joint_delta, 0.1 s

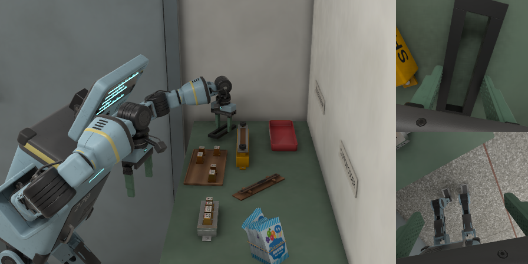R joints 157 39 -86 106 -54 107 -106, 399 -165 246, 0 0 -100, 0 -100 0, 110. L joints 129 85 -86 57 -96 101 -136, 379 754 39, 1 0 -100, -96 30 -1, 51. Torso joints 367. Base. Camera 999 -1322 960, -31 86 -40, 94 33 -3

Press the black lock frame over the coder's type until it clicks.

L548474542470446575484491 B500500500
